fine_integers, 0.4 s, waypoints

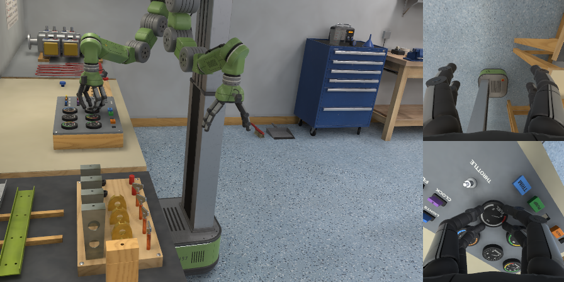R 433 166 93, 0 0 -100, -73 68 0, 31, tips 19 -24 146, 18 24 146, -18 24 146, -18 -24 146. L 4 633 169, 0 0 -100, 100 -3 0, 126, tips 18 74 147, 18 -74 147, -18 -74 147, -18 74 147. Base. Camera 486 1888 647, -30 -88 -37, -95 29 9
43267,16577,9253,-12529,28754,39,3143,1854,-2385,14635,1842,2358,14619,-1842,2399,14637,-1842,-2445,14647,381,63272,16857,22492,21924,43,12610,1842,7400,14658,1842,-7407,14654,-1842,-7408,14654,-1842,7407,14654,0,0,0

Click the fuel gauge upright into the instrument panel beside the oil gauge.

42940,16387,6746,-12537,28774,7,3196,1852,-2380,14640,1842,2450,14674,-1842,2381,14649,-1842,-2424,14689,118,63197,16895,22487,21921,56,12610,1842,7402,14656,1842,-7410,14652,-1842,-7410,14652,-1842,7410,14652,-11,-13,-5
